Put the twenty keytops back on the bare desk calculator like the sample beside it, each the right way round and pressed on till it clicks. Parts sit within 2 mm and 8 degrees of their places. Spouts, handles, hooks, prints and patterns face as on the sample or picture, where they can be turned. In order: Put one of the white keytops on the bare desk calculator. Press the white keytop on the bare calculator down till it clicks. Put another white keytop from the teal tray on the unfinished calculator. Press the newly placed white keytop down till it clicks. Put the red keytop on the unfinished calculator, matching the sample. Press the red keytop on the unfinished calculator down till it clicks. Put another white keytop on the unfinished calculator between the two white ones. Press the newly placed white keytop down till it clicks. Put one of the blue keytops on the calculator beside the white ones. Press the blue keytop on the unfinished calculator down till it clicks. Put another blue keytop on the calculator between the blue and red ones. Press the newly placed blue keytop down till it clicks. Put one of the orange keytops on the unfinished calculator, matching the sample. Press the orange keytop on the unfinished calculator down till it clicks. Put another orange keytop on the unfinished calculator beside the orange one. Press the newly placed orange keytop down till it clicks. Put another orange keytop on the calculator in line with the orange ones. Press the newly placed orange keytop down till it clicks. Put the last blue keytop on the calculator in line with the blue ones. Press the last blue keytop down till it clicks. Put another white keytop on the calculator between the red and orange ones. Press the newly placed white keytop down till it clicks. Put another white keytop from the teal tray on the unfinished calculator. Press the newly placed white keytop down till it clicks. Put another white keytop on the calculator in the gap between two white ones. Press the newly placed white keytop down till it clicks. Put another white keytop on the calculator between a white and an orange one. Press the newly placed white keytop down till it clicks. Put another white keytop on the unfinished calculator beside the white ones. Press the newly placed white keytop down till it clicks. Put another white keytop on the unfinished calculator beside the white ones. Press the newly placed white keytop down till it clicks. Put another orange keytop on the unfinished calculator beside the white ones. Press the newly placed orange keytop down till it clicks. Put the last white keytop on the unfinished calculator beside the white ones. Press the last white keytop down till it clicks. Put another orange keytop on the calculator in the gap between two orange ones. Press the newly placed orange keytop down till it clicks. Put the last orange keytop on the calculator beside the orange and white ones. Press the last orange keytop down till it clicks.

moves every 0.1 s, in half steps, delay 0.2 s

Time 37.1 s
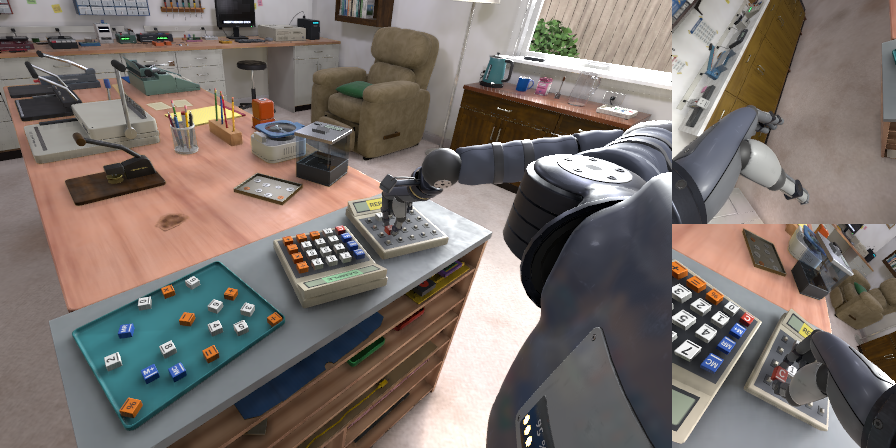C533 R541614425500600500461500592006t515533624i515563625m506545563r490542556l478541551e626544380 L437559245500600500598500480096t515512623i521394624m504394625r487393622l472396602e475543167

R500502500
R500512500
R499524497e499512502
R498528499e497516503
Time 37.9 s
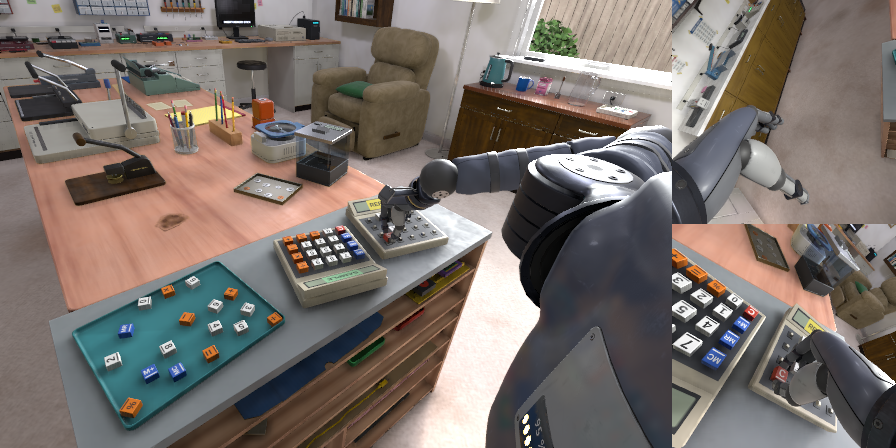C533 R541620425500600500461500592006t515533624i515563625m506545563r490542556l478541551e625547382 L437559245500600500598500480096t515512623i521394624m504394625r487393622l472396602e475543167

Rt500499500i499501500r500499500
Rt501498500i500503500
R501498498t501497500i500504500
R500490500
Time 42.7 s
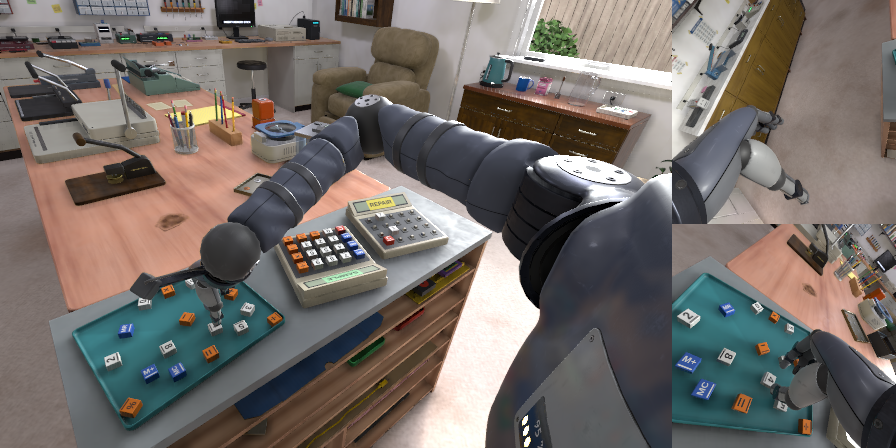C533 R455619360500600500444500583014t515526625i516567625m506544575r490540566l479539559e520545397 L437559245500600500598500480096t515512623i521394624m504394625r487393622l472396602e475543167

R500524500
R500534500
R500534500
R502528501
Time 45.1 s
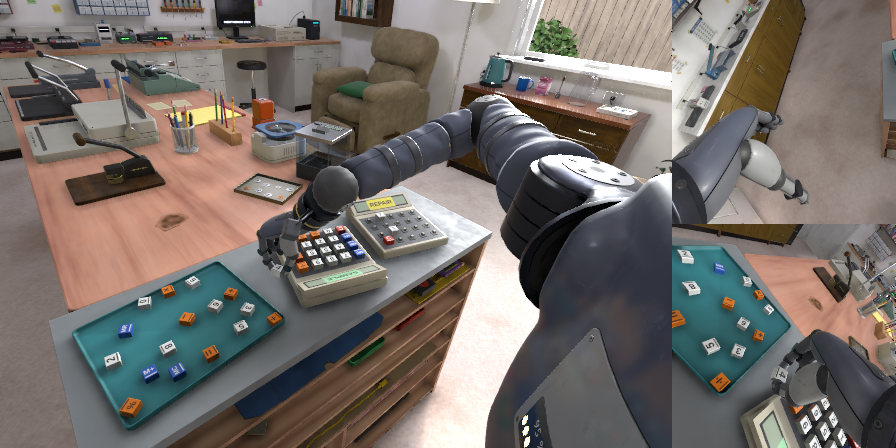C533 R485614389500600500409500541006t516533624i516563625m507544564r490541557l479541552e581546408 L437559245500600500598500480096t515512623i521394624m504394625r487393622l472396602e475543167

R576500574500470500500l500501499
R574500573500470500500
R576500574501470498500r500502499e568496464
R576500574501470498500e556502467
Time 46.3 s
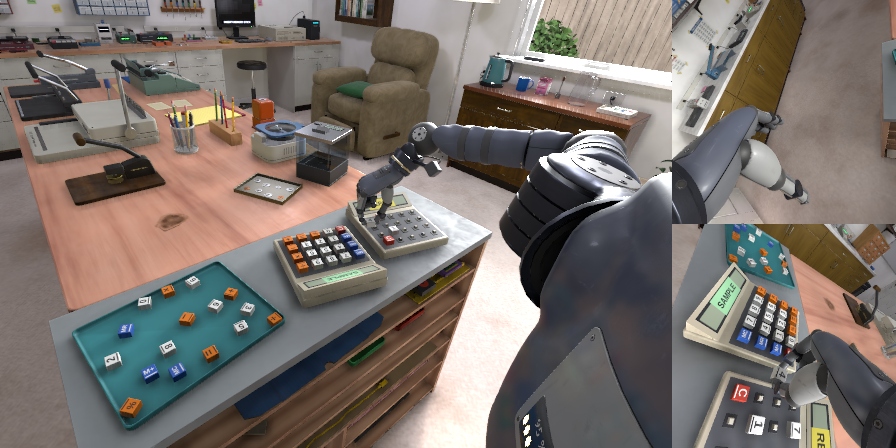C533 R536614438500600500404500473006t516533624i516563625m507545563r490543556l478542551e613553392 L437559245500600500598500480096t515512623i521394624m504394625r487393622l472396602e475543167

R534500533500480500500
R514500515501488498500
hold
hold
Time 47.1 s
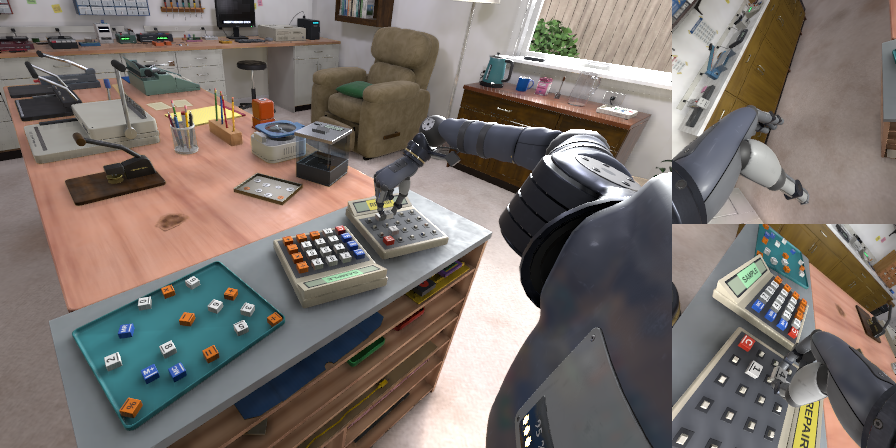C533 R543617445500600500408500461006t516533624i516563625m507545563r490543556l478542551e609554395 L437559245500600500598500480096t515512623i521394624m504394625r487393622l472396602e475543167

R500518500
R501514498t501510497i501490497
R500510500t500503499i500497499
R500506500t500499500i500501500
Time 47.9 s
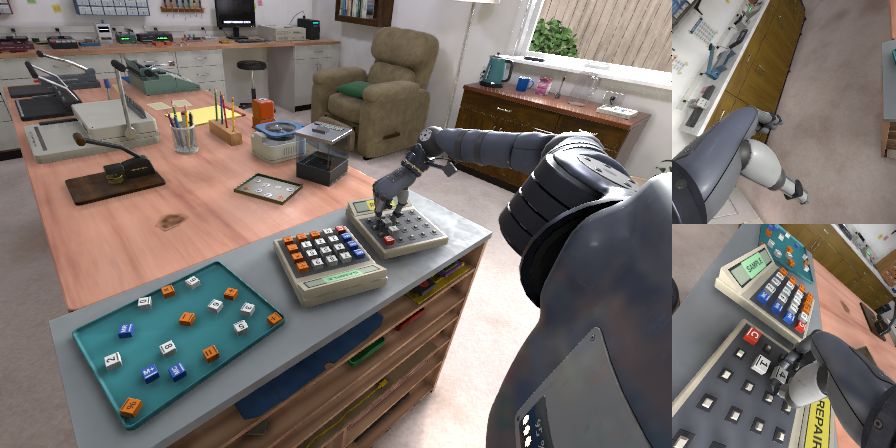C533 R543621445500600500408500461010t515530624i515566625m507545563r490543556l478542551e608555396 L437559245500600500598500480096t515512623i521394624m504394625r487393622l472396602e475543167

R490478497498500506500t500497500i500499500m500499505r500499502l500499501
R481480494495500511500t500493500i500503500m500498507r500498506l500498505
R473486492494500513500t500486500i500511500m500498508r500498504l500498504
R470492489494500513500m500498504r500498506l501499506
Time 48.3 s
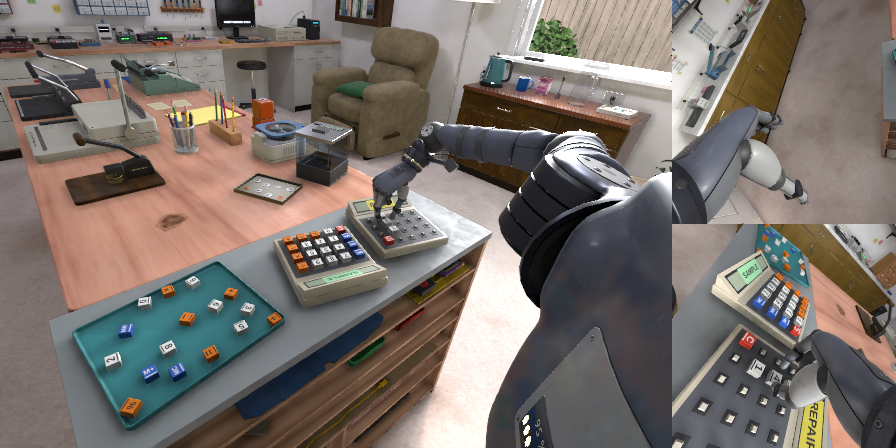C533 R540617444496600499408496461013t515527624i515567625m507544567r490542558l478541552e608555396 L437559245500600500598500480096t515512623i521394624m504394625r487393622l472396602e475543167

R474496490495500509500m499501505r500499505
R483500493498500506500i500503500r500499505l501500504
R493510496r500500502
R499520497r500500501
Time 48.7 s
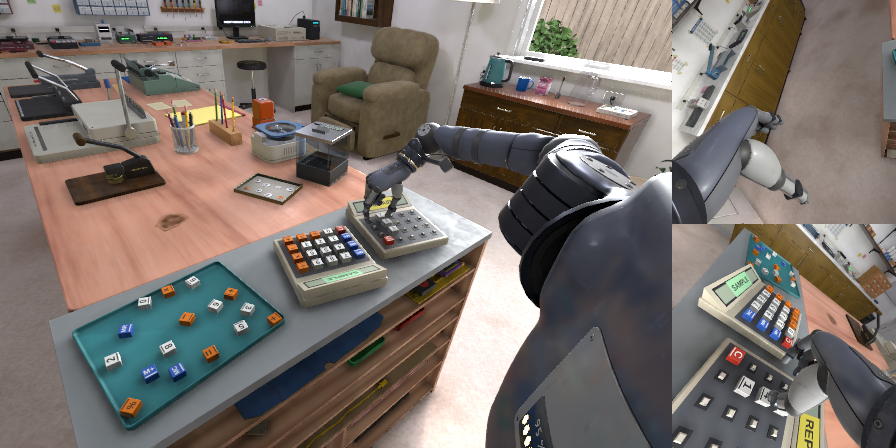C533 R534616442489599496409488461030t515516624i515578625m506543574r490540565l479539559e607556396 L437559245500600500598500480096t515512623i521394624m504394625r487393622l472396602e475543167

R500528500r500500501
R502536501
R504540501
R503538503t500501501
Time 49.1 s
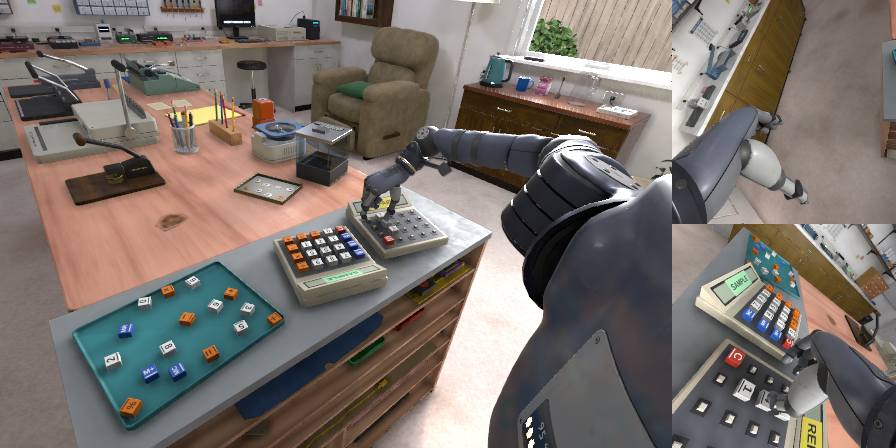C533 R534618442489599497408489462031t515515623i515578625m506544574r490540566l479539559e607557396 L437559244500600501598500480096t515512623i521394624m504394625r487393622l472396602e475543167

R503526503t500501502
R503508503497500501500t500503502i500496500
R499494502502500492500t500511501i500489500
R494480498505500483500t500502500i500498500
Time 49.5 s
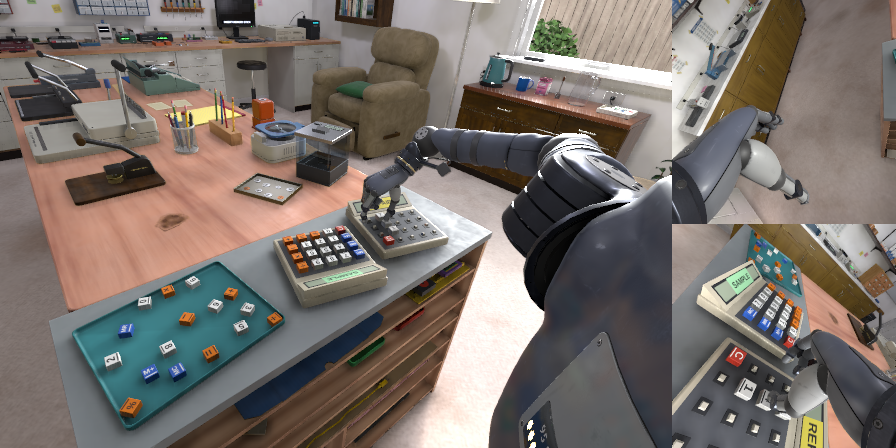C533 R535618442492600497408492462028t516517624i515576625m506544574r490540566l479539559e607556396 L437560245500600500598500480096t515512623i521394624m504394625r487393622l472396602e475543167

R485474489506500487500t500507499i500493499m500500499r500500498l500500499
R474480477t501511498i501489498m501500497r500500497l500500497
R449492461500502500500t500502500i500498500m500500501r500500501l500500501
R426498448498504499500t499502501i499499501r500500501
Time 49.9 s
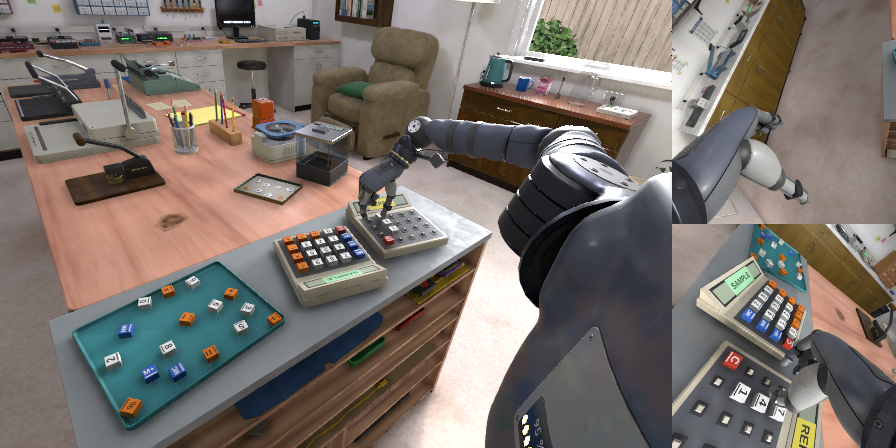C533 R532614440500600501408500461016t516525624i516568624m506544573r490540565l479539558e606553397 L437559245500600500598500480096t515512623i521394624m504394625r487393622l472396602e475543167

R414500440500504500500t499500500i500500501m500500502l500500502e479494512
R413500436t500500501i500499500e472494516
R415498436499502502500t500504499i500496499e467496517
R416500439500504500500t500499500i499501500
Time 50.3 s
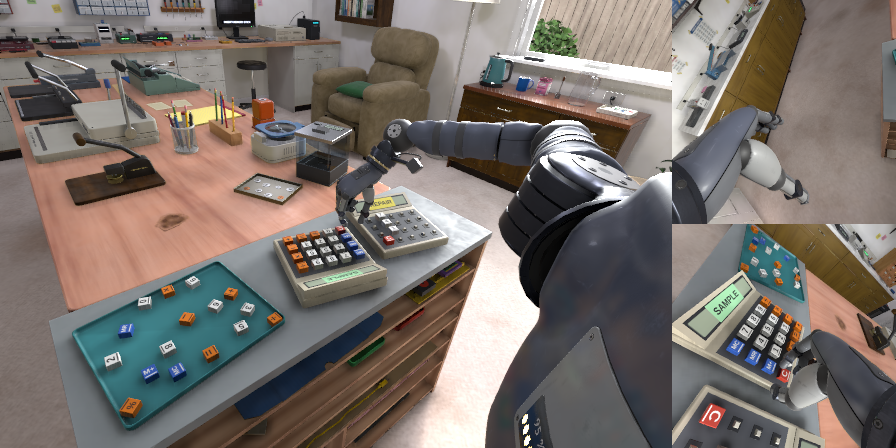C533 R514614428500600501407501464013t515527624i516566625m506544574r490540566l478539560e602551400 L437559245500600500598500480096t515512623i521394624m504394625r487393622l472396602e475543167

R414500438500504500500
R417502437
R416500439499502502500
R414500438499504502500
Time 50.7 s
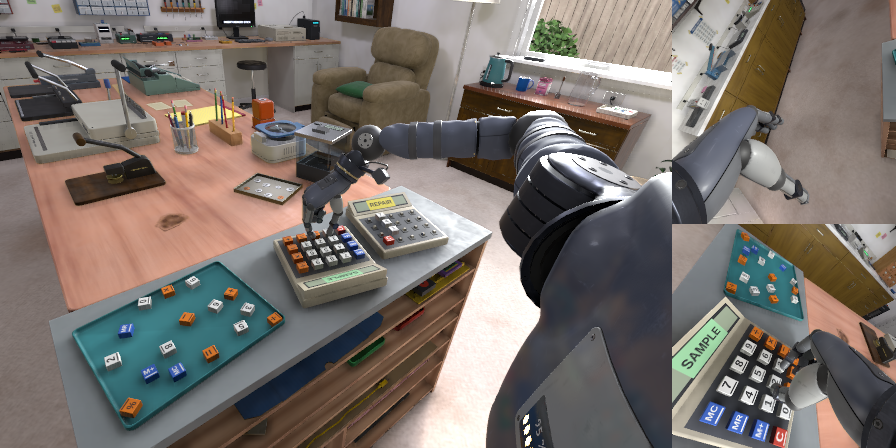C533 R496614414501600500406501466014t515527624i515567625m506544574r490540566l478539560e591548405 L437559245500600500598500480096t515512623i521394624m504394625r487393622l472396602e475543167

R414500438
R414500438500504500500
R416500439
R414498438501504503500
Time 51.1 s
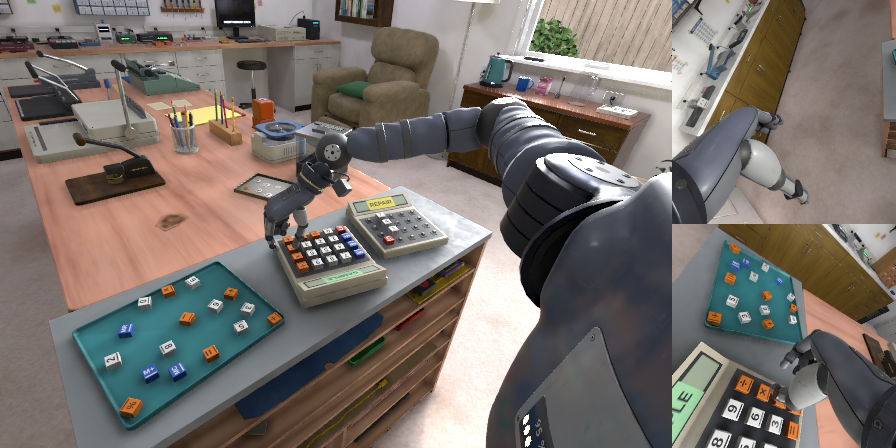C533 R477614401501600500405501468014t515526624i515567625m506544574r490540566l478539560e575545409 L437559245500600500598500480096t515512623i521394624m504394625r487393622l472396602e475543167

R414500438
R416500439500502500500e406484494
R416500439500504500500e403482489
R414498438
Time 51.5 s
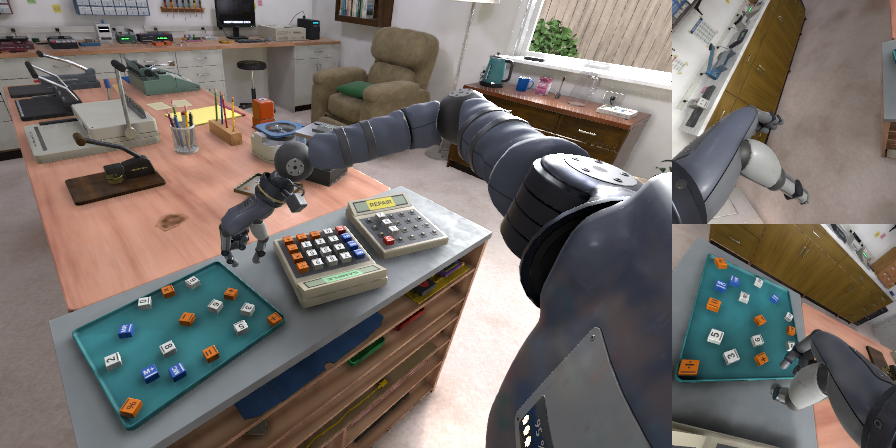C533 R459614387501600500405501470014t515526624i515567625m506544574r490540566l478539560e556543409 L437559245500600500598500480096t515512623i521394624m504394625r487393622l472396602e475543167

R416500439499504502500
R416500439
R416502439500502500500
R414506438502504501500e405494456
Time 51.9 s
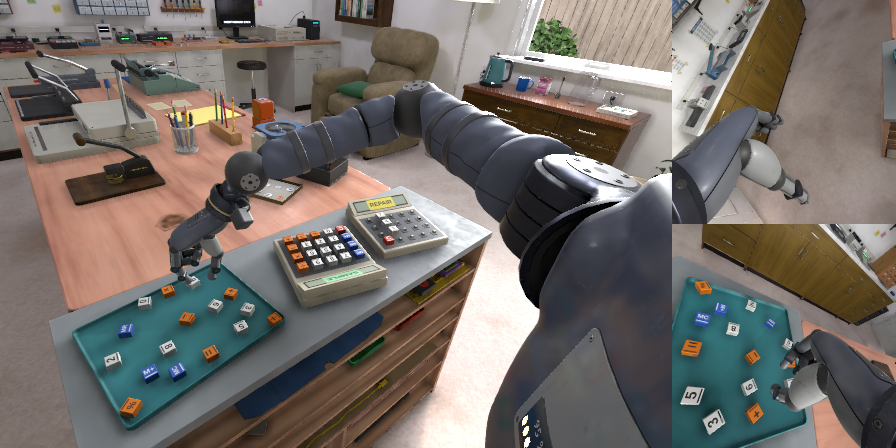C533 R438614372500600500404500472014t515526624i515567625m506544574r490540566l478539560e535541405 L437559245500600500598500480096t515512623i521394624m504394625r487393622l472396602e475543167

R414510438e408500451
R420514442e416508447
R440518456500502500500
R464516474
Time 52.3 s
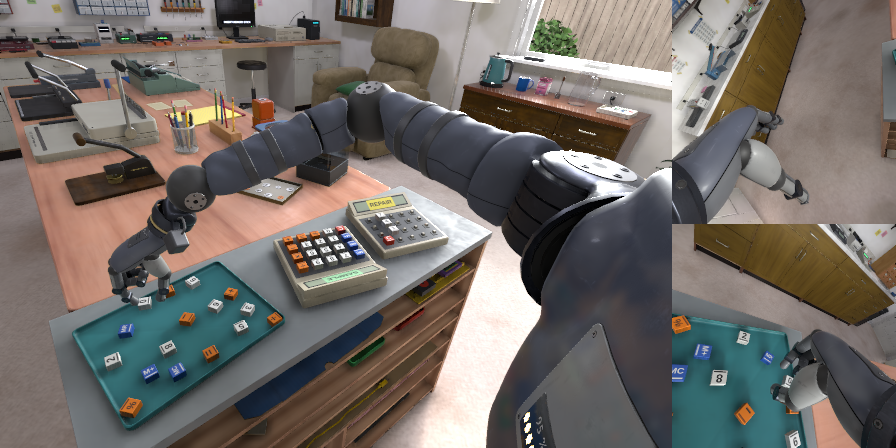C533 R420617359501600500403501474014t515526624i515567625m506544574r490540566l478539560e515541394 L437560245500600500598500480096t515512623i521394624m504394625r487393622l472396602e476543167

R484508491499502502500
R496502499
hold
hold
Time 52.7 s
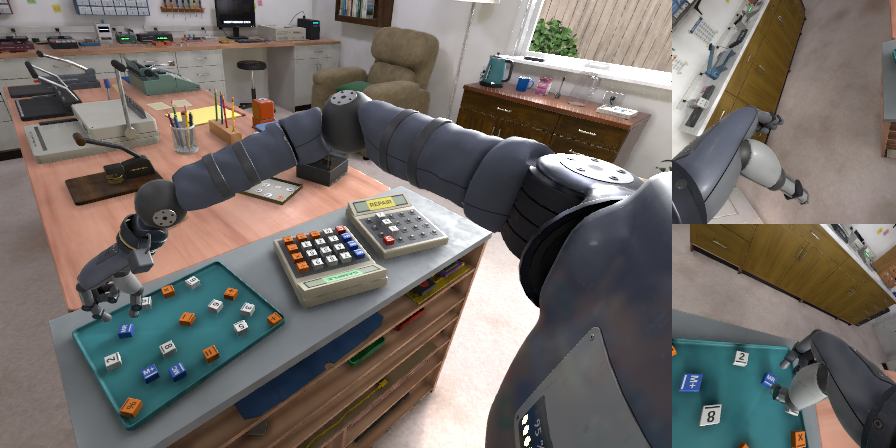C533 R417619357500600500403500475014t515526624i515567625m506544574r490540566l478539560e510543390 L437559245500600500598500480096t515512623i521394624m504394625r487393622l472396602e475543167

R500512500
R500526500
R502534501
R499534502
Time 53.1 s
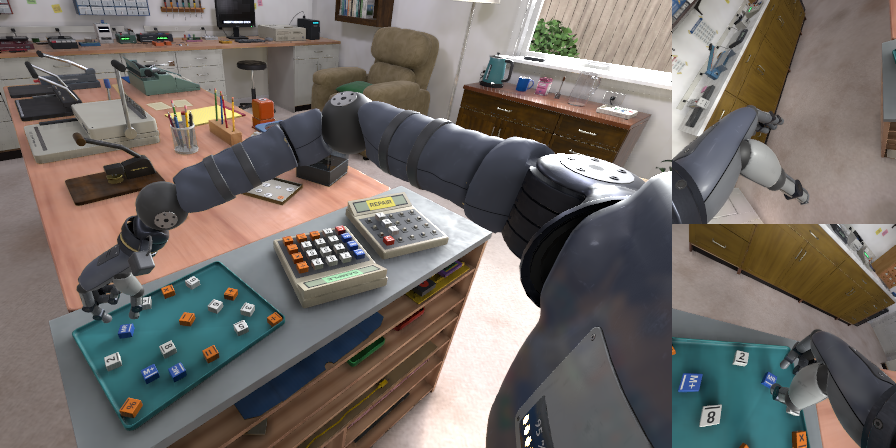C533 R417621357500600500403500475014t515526624i515567625m506544574r490540566l478539560e510544390 L437559245500600500598500480096t515512623i521394624m504394625r487393622l472396602e475543167

R500528500
R501520498t500503500i500497500
R500510500500502500500t500504500i500496500
R502506501i500496500
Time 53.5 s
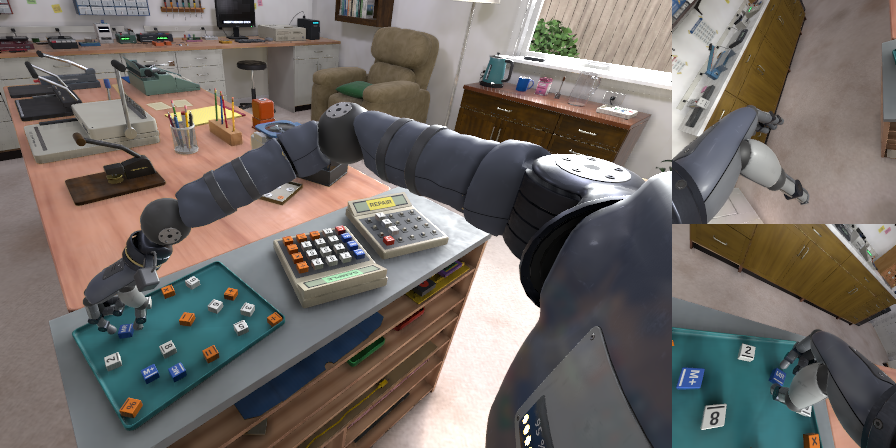C533 R417627357500600500403500475014t515527624i515567625m506544574r490540566l478539560e509547389 L437559245500600500598500480096t515512623i521394624m504394625r487393622l472396602e475543167

Rt500503500i500495500
R500500500t500503500i501495500
R499498502i500497500
R499492502i500496499
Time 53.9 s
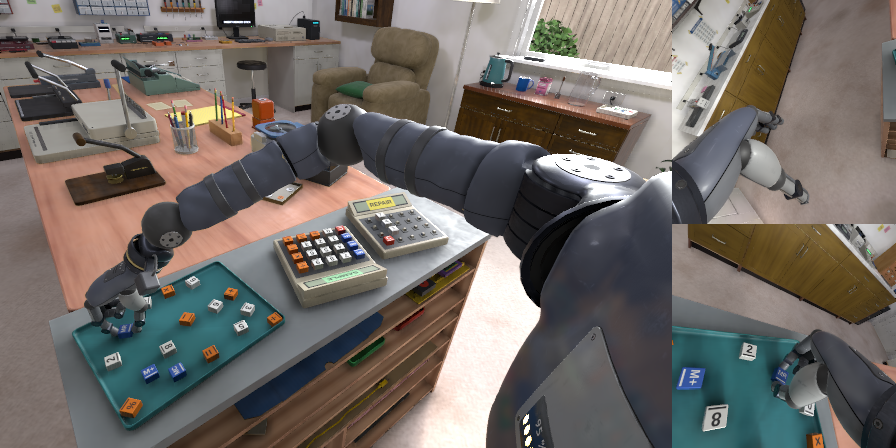C533 R417628357500600500403500476008t515530624i515563626m506544574r490540566l478539560e509548389 L437559245500600500598500480096t515512623i521394624m504394625r487393622l472396602e475543167

R500478500500506500500t501508498i501491497m500500498r500500498l501500498e501478503
R502464501500514500500t501513496i502486495m500500497r500500497
R512454508500520500500t501514496m500500497l501500497
R528450519500524500500t501515496i502487496m500500497r500500497
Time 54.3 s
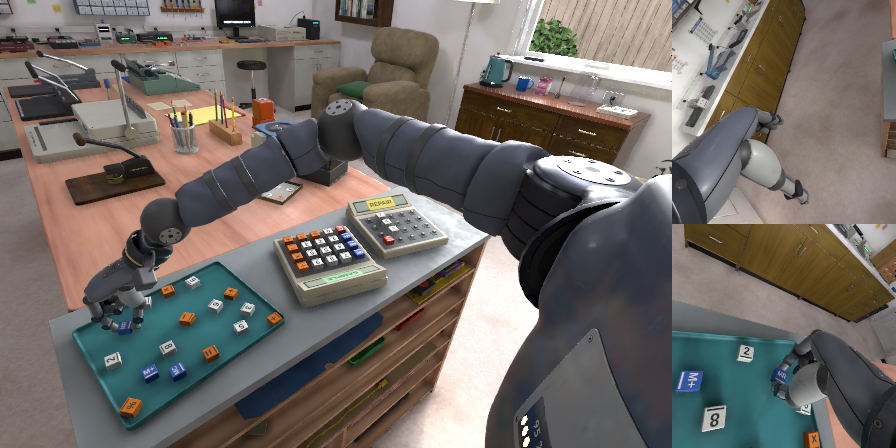C533 R417624357500600500402500481007t515530624i515561625m506544573r490540564l479539558e509544389 L437560245500600500598500480096t515512623i521394624m504394625r487393622l472396602e475544167

R553458537500526500500m500500497r500500497l501500498
R575468555500526500500m500500497l501500498
R586482562500526500500i502486496m500500497r500500497l500500498
R586494560500526500500
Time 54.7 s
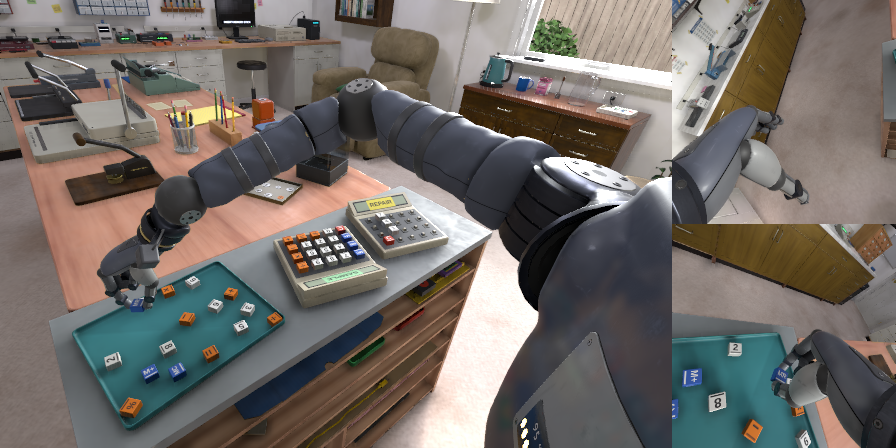C533 R430614367500600500400500502006t515531624i515562625m507544569r490540561l479540555e520538397 L437559245500600500598500480096t515512623i521394624m504394625r487393622l472396602e475544167

R586500560501526498500m500500497r500501497l500500498e584502539
R584500559501526498500e586504533
R584500559500526500500t502514496m500500497r500501498l500501498e590508528
R586504562501526498500e593514523
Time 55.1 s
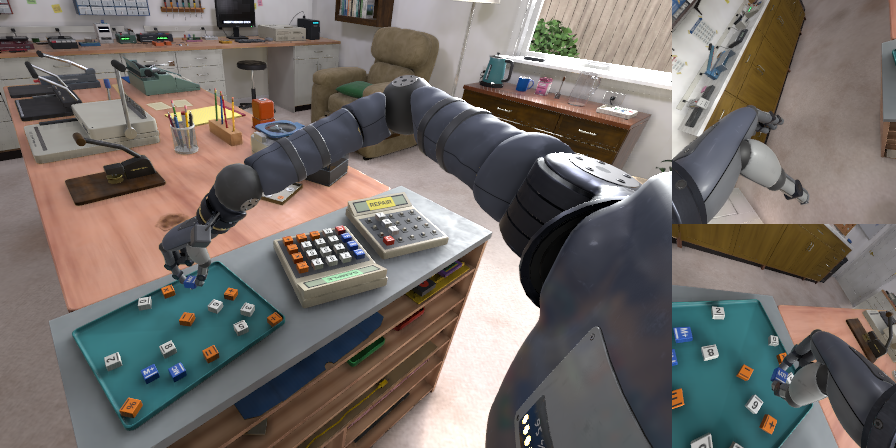C533 R446614378499600500402499519006t515531624i515562626m507544566r490541558l479540553e539539406 L437559245500600500598500480096t515512623i521394624m504394625r487393622l472396602e476543167

R586500562501526498500e594514514
R586500560501526498500m500501498r499501499l500501499e595516511
R584498559500526500500
R584498561500526500500
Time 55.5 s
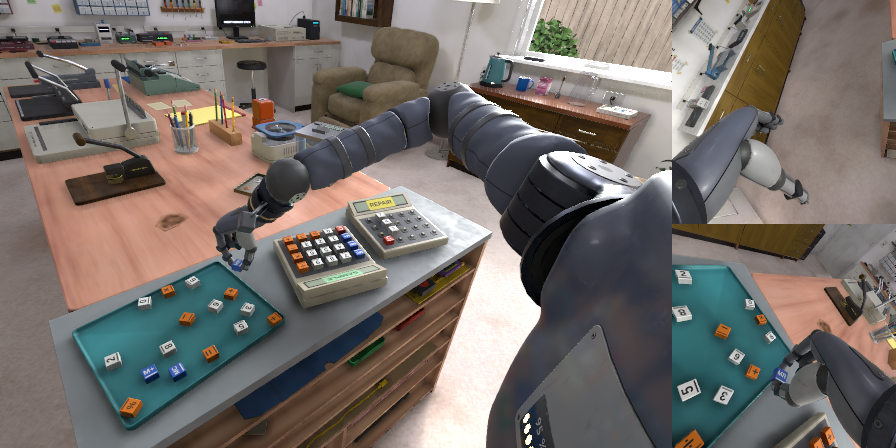C533 R467614393500600501409500541007t515531624i515562626m507545563r490541557l478541552e560542410 L437559245500600500598500480096t515512623i521394624m504394625r487393622l472396602e475543167

R586502562500526500500r500502499l500501499
R586502560500526500500
R586500560501526498500e591526478
R584498561501526498500e584528473
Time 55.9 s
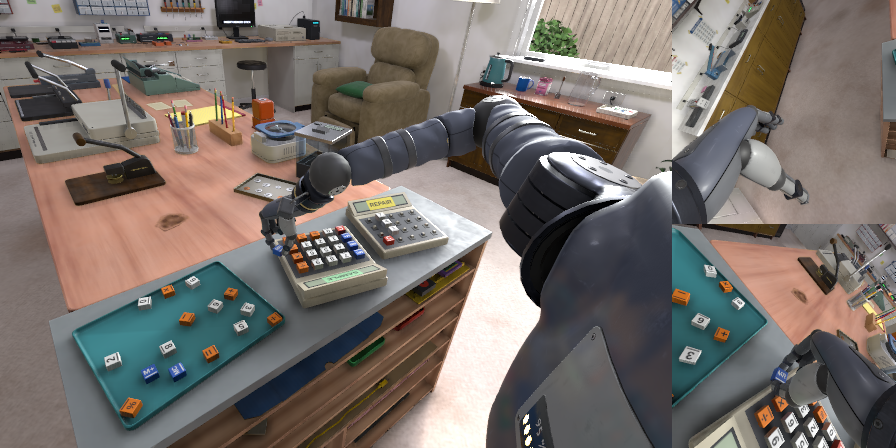C533 R486614406499600500418499558007t515531624i515562626m507545563r490543556l478542551e581546408 L437559245500600500598500480096t515512623i521394624m504394625r487393622l472396602e475543167

R584500561498526499500
R586502560498526499500
R586500560501526498500
R584498561503526499500e564514463
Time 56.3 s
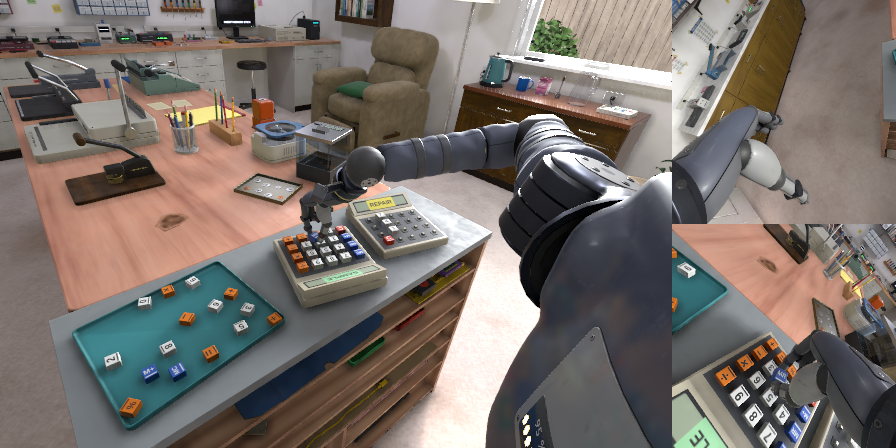C533 R502614418500600500430500571007t515531624i515562626m507545562r490543556l478542551e600551401 L437559245500600500598500480096t515512623i521394624m504394625r487393622l472396602e475543167

R584500561500526500500e558516461
R586500562500526500500e552514462
R586500562500526500500e545510464
R581500556500526500500
